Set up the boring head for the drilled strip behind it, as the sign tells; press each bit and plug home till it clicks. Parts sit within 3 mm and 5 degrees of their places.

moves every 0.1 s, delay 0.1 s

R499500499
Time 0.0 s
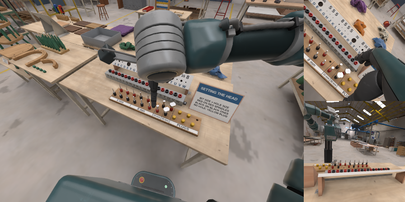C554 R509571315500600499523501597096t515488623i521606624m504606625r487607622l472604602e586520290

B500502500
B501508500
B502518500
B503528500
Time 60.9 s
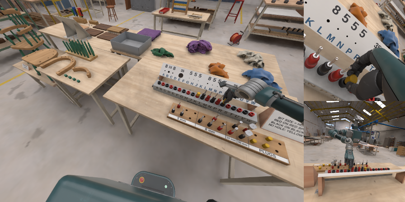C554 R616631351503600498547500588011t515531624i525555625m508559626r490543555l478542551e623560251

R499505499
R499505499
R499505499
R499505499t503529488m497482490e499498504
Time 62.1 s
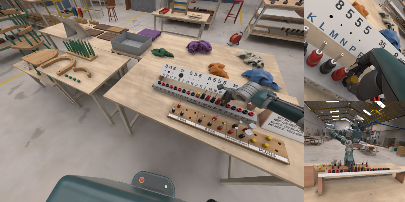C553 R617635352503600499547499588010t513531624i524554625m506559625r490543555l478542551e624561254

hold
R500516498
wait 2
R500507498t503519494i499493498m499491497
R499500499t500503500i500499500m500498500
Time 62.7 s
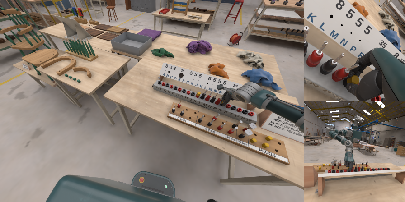C553 R617636352503600500547499588011t513530624i522553624m507558624r490543555l478542551e624561254

R499499500t500499500i500501500m500501500
R499499499t500499500
R499497498t500499499i500503500m500502499
R499494498i500503500m500503500
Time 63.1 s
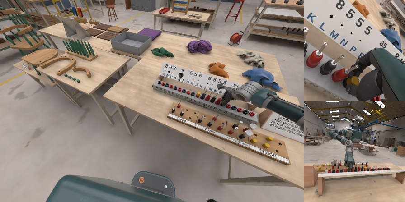C553 R616635351503600498547500588015t513527625i522554624m507559625r490543555l478542551e623561253

R501489496t501495499i500512500m500508500r500498502l500499502
R504485493t501491500i501519501m500512501r500499504l500499503
R510484485t501494501i501514501r500498507l501498506
R517486477t501498501l501499503
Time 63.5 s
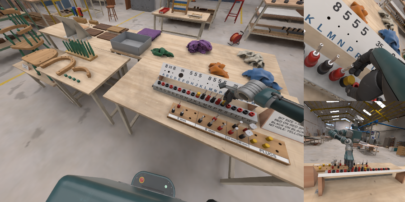C554 R617632350503600498547500588029t514522624i522566625m507567625r490542557l478541552e624560250

R525489468500500501500r500499503
R530491463500499501500r500500502l500500502
R532494460m499500500r500500502
R532497460
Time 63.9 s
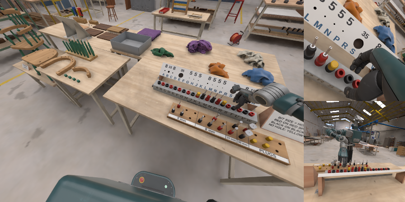C553 R626627339502600499546500589037t515520625i523573625m507573625r490541563l478540556e626558237

R531499460r500500502l500500502
R531499460500499501500i501500500
R532499459
R533500459r500499501l501499501
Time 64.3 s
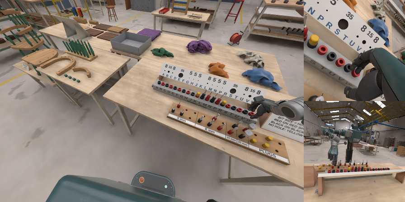C553 R640626323502600499546500589037t515520625i523573625m506573625r490541565l478540559e627557220

R532500460
R531500461501499500500
R527500466
R522500471
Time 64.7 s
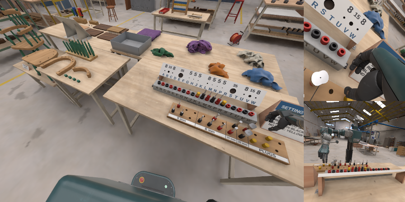C553 R653627307501600499545500589037t515520625i524573625m506573625r490540566l479539560e625556207

R514501481500500501500
R509501488
R504501494
hold
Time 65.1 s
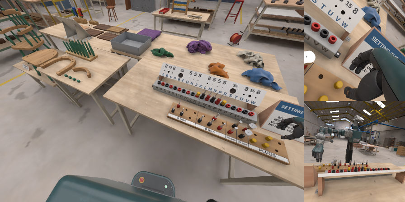C553 R660627298500600500545500590037t515520625i524573625m506573625r490540566l479539560e623555201

hold
hold
R497512500500499500500t500506500i500496500m500495500
R497524500
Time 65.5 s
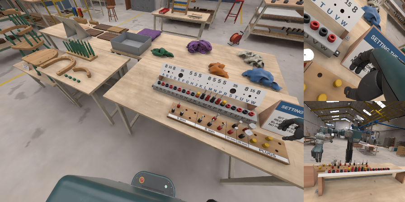C553 R661628298500600500545500590037t515520625i524572625m506573625r490540566l479539560e623555201

R497533500t500506500i500496500m500495500
R498533500t500505500i500496500m500495500
R498529500t500505500i500496500m500495500
R498521500t500505500i500496500m500495500
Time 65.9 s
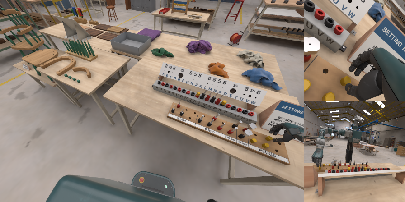C553 R660641298500600500544500590023t515528625i524567625m506566625r490540566l479539560e624556205

R498513499t500505500i500496500m500495500
R498507499t500500499i500496500m500495500
R498503499i500495500m501500500
Ri500495500
